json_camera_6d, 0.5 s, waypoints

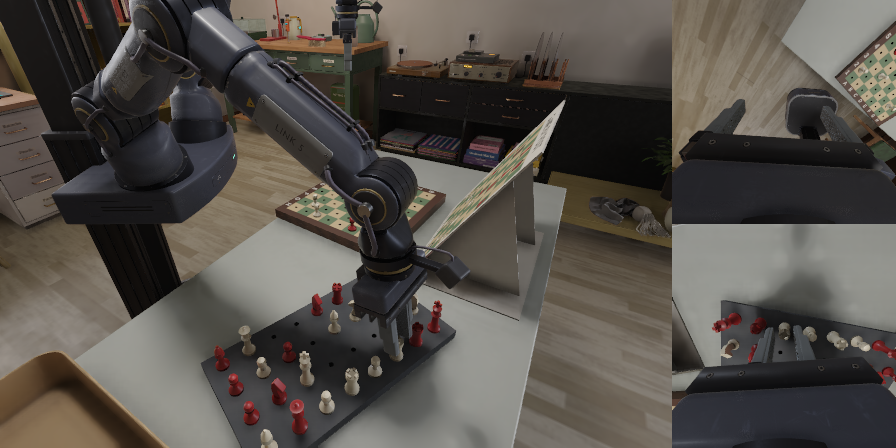R 88 161 503, 16 88 45, -61 45 -66, 27. L 36 -497 1090, 2 84 55, -2 55 -84, 110. Base. Camera 468, -2 -84 -55
{"right": {"position": [0.088, 0.161, 0.503], "rotation": [0.777, 0.165, -0.608, -0.609, 0.446, -0.656], "gripper": 0.027}, "left": {"position": [0.036, -0.497, 1.090], "rotation": [1.000, -0.010, -0.026, -0.017, 0.546, -0.838], "gripper": 0.110}, "base": [0.000, 0.000, 0.000]}

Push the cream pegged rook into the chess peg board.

{"right": {"position": [0.088, 0.168, 0.508], "rotation": [0.776, 0.164, -0.609, -0.609, 0.446, -0.656], "gripper": 0.000}, "left": {"position": [0.036, -0.497, 1.090], "rotation": [1.000, -0.011, -0.027, -0.017, 0.545, -0.838], "gripper": 0.110}, "base": [0.000, 0.000, 0.000]}
